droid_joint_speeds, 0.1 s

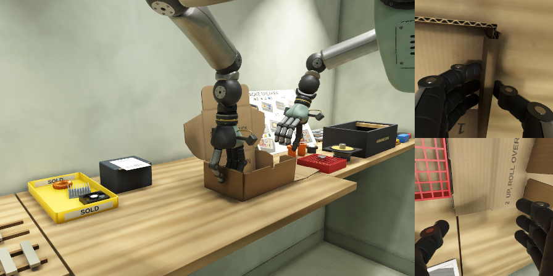R joints 92 51 -114 86 -51 22 31, 574 -261 90, 2 43 -90, -15 90 42, 86, tips 0 -55 145, 23 48 147, 0 49 147, -23 48 147. L joints 92 23 -116 97 -65 -2 76, 507 111 55, 1 0 -100, -4 100 0, 11, tips 0 17 145, 23 -12 147, 0 -12 147, -23 -12 147. Torso joints 770. Base. Camera -105 673 321, 76 -62 -19, -63 -78 0

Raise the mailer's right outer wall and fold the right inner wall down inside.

[-0.21, -0.44, -0.02, -0.44, -0.06, -0.10, 0.24, 0.36, 0.000, 0.000, 0.000, 0.000, -0.012, -0.001, 0.000, -0.011, 0.000, 0.000, 0.000, 0.000, 0.00, 0.00, 0.00, 0.01, 0.00, -0.01, 0.01, 1.00, 0.000, -0.011, 0.000, 0.000, 0.014, 0.000, 0.000, 0.015, 0.000, 0.000, 0.014, 0.000, 0.000, 0.000, 0.000, 0.00]
